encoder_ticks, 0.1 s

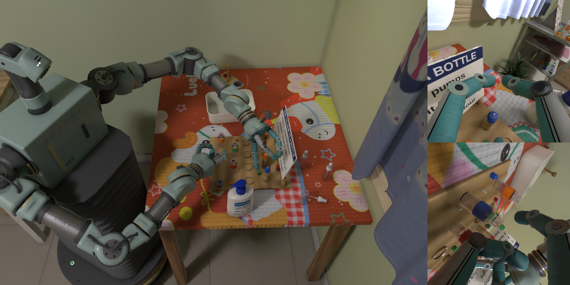R joints 62 0 -78 86 -117 40 155, 438 301 87, 1 91 -42, 1 42 91, 48, tips 0 28 102, 29 17 146, -30 17 146. L joints 62 68 -69 98 -106 16 -47, 648 339 161, 84 -45 -31, -13 -71 69, 78, tips 0 14 147, 12 -7 147, -98 -57 127. Torso joints 254. Base. Camera 836 -369 1102, -33 54 -77, 87 48 -3
2751,2044,1160,3029,722,2505,3815,48,0,28,102,29,17,146,-30,17,146,2753,2825,1261,3162,846,2228,1514,78,0,14,147,12,-7,147,-98,-57,127,254,0,0,2048

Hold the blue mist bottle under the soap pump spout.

2740,2042,1161,3021,728,2492,3801,48,0,28,102,30,17,146,-30,17,146,2753,2825,1261,3162,847,2228,1513,77,0,13,146,12,-7,147,-98,-57,127,254,0,0,2048
